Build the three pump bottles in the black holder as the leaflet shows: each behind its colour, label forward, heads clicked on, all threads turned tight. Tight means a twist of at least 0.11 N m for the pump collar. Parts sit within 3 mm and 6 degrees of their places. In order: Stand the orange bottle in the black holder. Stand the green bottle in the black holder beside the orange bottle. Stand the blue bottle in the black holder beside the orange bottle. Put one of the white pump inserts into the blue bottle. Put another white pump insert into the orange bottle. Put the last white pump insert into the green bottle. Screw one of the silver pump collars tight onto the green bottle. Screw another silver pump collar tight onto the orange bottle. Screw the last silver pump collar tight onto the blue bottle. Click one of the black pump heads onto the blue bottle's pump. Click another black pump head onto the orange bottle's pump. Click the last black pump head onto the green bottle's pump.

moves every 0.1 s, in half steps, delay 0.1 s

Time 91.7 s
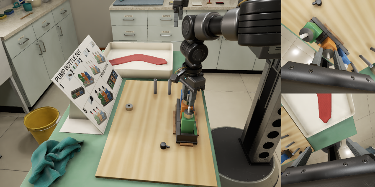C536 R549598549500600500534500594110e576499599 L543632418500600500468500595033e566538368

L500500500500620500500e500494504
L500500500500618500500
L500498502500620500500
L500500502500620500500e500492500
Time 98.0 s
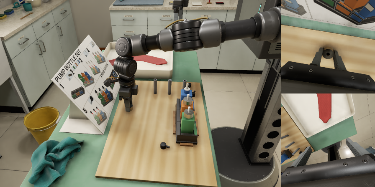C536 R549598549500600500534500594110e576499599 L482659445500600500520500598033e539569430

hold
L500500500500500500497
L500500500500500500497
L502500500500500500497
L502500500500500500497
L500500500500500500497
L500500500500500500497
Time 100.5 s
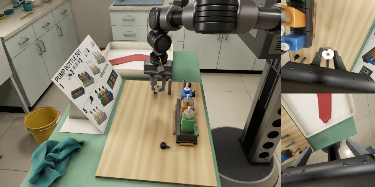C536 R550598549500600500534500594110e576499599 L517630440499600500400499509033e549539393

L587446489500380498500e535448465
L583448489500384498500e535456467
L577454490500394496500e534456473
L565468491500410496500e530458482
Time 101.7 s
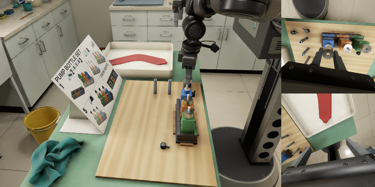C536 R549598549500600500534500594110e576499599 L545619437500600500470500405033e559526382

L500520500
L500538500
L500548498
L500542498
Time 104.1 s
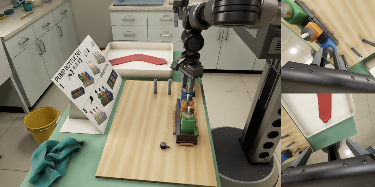C536 R550598549500600500534500594110e576499599 L545630437500600500466500594033e556533384

L500502500500634500500e500496504
L500502500500634500500
L500502500500632500500
L502502500500632500500e500498502
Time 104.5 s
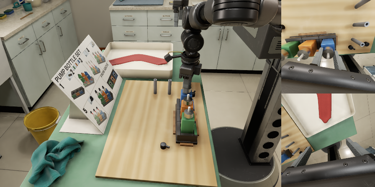C536 R550598549500600500534500594110e576499599 L544631437500600500552500586033e556532384

L502502500500632500500
L502502500500632500500
L502502500500632500500e500496502
L502502500500632500500
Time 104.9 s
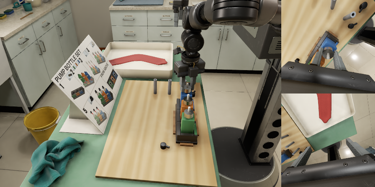C536 R550598549500600500534500594110e576499599 L545631437500600500599500515033e556531385

L502502500500632500500
L502502500500632500500e502496500
L502502500500634498500
L502502500500624498510
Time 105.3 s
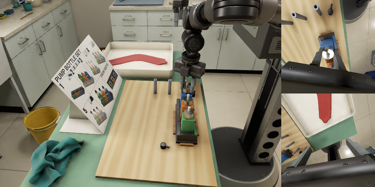C536 R550598549500600500534500594110e576499599 L545631437499600500574500433033e556531385

L502502500500582500509
L500502500500538500500
hold
L500498500500492500500
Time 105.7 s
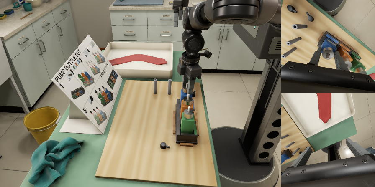C536 R549598549500600500534500594110e576499599 L545631437500600500524500403042e556531385

L500498500500448500500e500496500
L498498500500402500500
L498500500500374500500
L500500498500368500500e500504500
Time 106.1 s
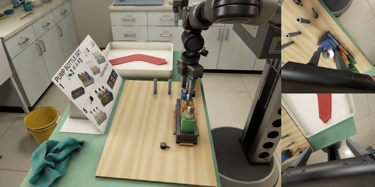C536 R549597549500600500534500594110e576499599 L545631437500600500552500414042e556530385

L500500498500366500500
L500500500500364500500e500502498
L500500500500366500500
L500500500500366500500e500500498
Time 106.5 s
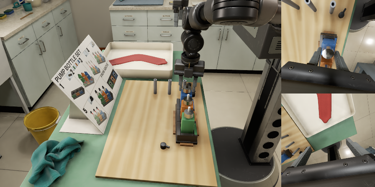C536 R549598549500600500534500594110e576499599 L545631437500600500599500487042e556531385

L500500498500368500500
L500500500500366500500
L502500500500366500500e500504498
L502500500500364500500
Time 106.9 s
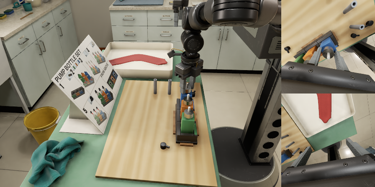C536 R549598549500600500534500594110e576499599 L545631436500600500573500569042e556532384

L500500500500364500500
L500500500500366500500e500502500
L500500500500366500500
L500498500498366500500
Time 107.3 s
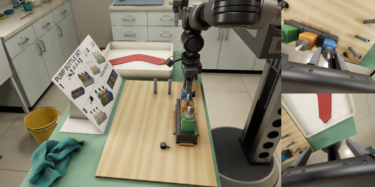C536 R550598549500600500534500594110e576499599 L545631436500600500491500600042e556533383

L502500500500366500500e500502500
L502500500500376500489
L502500500500416500500
L500500500500462500500
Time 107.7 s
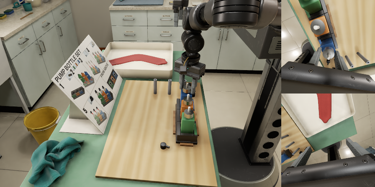C536 R549598549500600500534500594110e576499599 L545631436500600500417500556042e556533383

L500500500
L500500500500508500496
L500500500500550500500
L500500500500598500500e500496504
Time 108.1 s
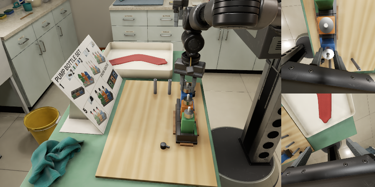C536 R549598549500600500534500594110e576499599 L545631436500600500410500543033e556533383

L500500500500626500500
L500500500500634500500
L500500500500632500500e502494500
L500500500500634500500
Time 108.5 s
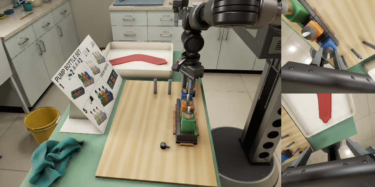C536 R549598549500600500534500594110e576499599 L545631436500600500462500592033e556533384

L500500500500636500500
L500500500500634500500e500498500
L500500500502636500500
L500500502502636500500e502492502
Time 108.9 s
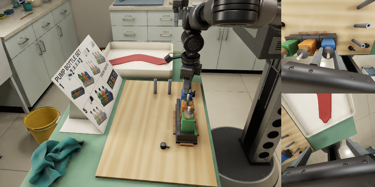C536 R549598549500600500534500594110e576499599 L545631436500600499548501588033e556532384

L500502502500634500500
L500500502500634500500
L502500500500634500500
L502500500500634498500e500496502
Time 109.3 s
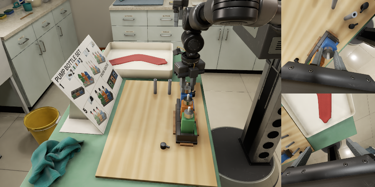C536 R550598549500600500534500594110e576499599 L545631437500600500599500517033e556532385

L502500500500634500500
L500500500500636500500
L502500500500634500500e502494504
L502500500498624498500
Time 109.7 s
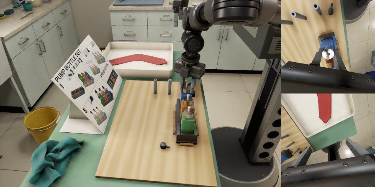C536 R549598549500600500534500594110e576499599 L545631437499600500574501433033e556531385

L502500500498584500500
L500500500
L500500500500508500500
hold
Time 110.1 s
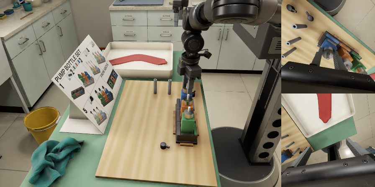C536 R549598549500600500534500594110e576499599 L545631437500600500524500403033e556530385

hold
L500500500500500500510
L500500500500500500509
hold
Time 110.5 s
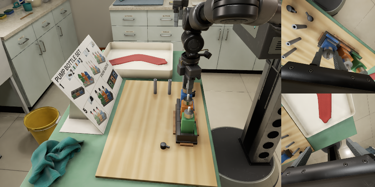C536 R549598549500600500534500594110e576499599 L545631437500600500524500403033e556530385

hold
L500500500500474500500
L500500500500432500500
L500500500500396500500e500500500
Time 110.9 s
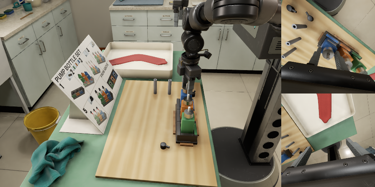C536 R549598549500600500534500594110e576499599 L545631437500600500528500404042e556531385

L500500500500382500500
L500500500500378500500
L500500500500380500500
L500500500500380500500e500500498
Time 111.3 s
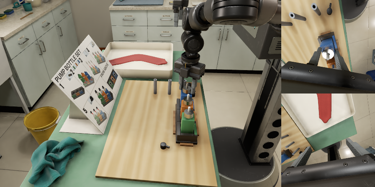C536 R549598549500600500534500594110e576499599 L545632437500600500585500447042e556531385

L500500498500380500500
L500498498500380500500
L500498500500378500500e500502496
L500500500500378500500
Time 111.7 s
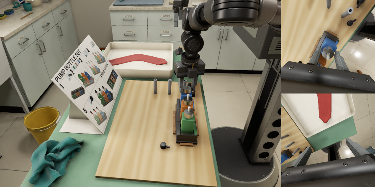C536 R549598549500600500534500594110e576499599 L545631436500600500597500525042e556532384

L502502500500378500500
L502500500500380500500e500502498
L500500500500380500500
L500498500500380500500
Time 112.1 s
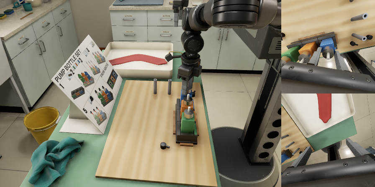C536 R549598549500600500534500594110e576499599 L545632436500600500548500588042e556533384

L502500500500380500500e500502500
L500500500500380500500
L500500500500378500500
L500500500500402500487
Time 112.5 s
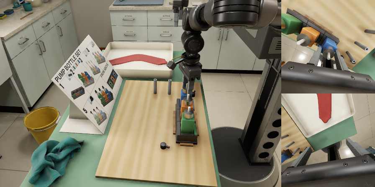C536 R549598549500600500534500594110e576499599 L545632436500600500470500596042e556533384

L502500500500444500500
hold
hold
hold
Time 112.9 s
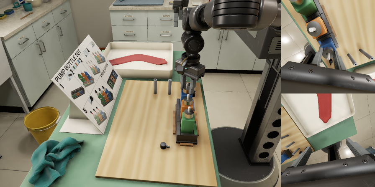C536 R549598549500600500534500594110e576499599 L545632436500600500432500573034e556534383

L500500500500500500494
L500500500500524500500e499494508
L500500500500566500500
L500500500500602500500
L500500500500618500500e500498504
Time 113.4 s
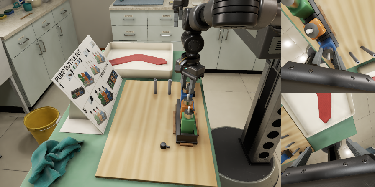C536 R549598549500600500534500594110e576499599 L545632436500600500446500584033e556533384

L500500500500620500500
L500500500500620500500
L500500500500620500500e500498502
L500500500500618500500
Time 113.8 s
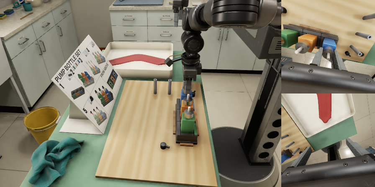C536 R549598549500600500534500594110e576499599 L545632436500600500522500598033e556533384

L500500500500618500500e502492502
L500500500500620500500
L500500502500618500500
L500500502500620500500e500496500
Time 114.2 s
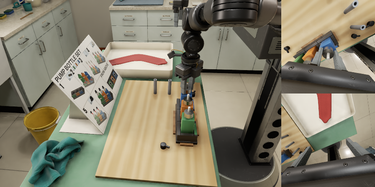C536 R549598549500600500534500594110e576499599 L545632436500600500585500553033e556532385

L502500500500620498500
L502500500500620498500
L502500500500620498500e500496500
L502500502500620500500
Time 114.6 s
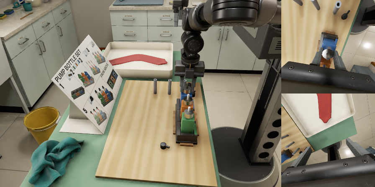C536 R549598549500600500534500594110e576499599 L545632436500600500597500476033e556532385

L502500500500612500500
L502500500500606498500e500498502
L500500500500586498500
L500500500500562500500
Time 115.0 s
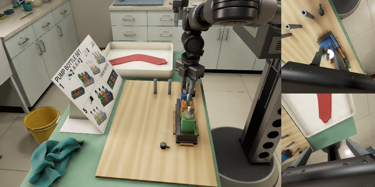C536 R549598549500600500534500594110e576499599 L545632437500600500555500416034e556531385

L500498500500538502500
L500498500500522500500
L500498500500512500500
hold
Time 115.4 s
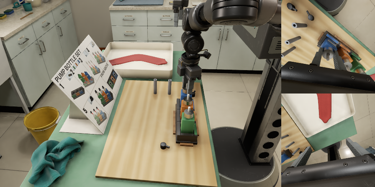C536 R549598549500600500534500594110e576499599 L545632437500600500526500404033e556531385

hold
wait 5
L500498500500502500511
hold
hold
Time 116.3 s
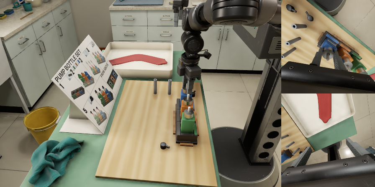C536 R549598549500600500534500594110e576499599 L545632437500600500525500403034e556531385

hold
hold
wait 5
L502472500
L502444504500498500500e520456500
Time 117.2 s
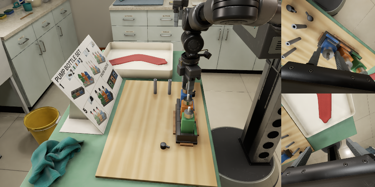C536 R549598549500600500534500594110e576499599 L545632437500600500524500403044e556531385

L506420521500488500500e523436512
L514422543500474500497
L522468576500454500500
L526526599500438500500
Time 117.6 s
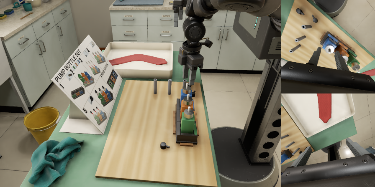C536 R550597549500600500534500594110e576499599 L546619440500600500531500405044e559521387

L529566611500430498500
L529572611500428500500e437544625
L531570609500430500500e449546630
L533568607502430500500
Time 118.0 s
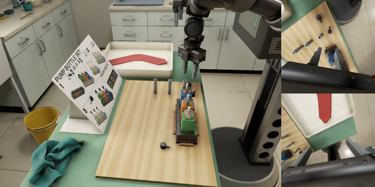C536 R549598549500600500534500594110e576499599 L551627460500600499569499427041e548526408

L532564601502436500500
L527560587502444500500
L518558566500458500500
L512556545500468500500
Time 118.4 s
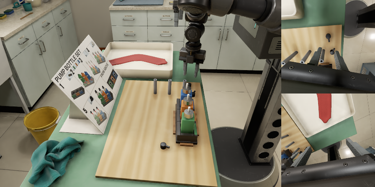C536 R550598549500600500534500594110e576499599 L557640480500600500593500462041e542537431

L506546525500482502500
L503534510502492502500
L502520502
hold
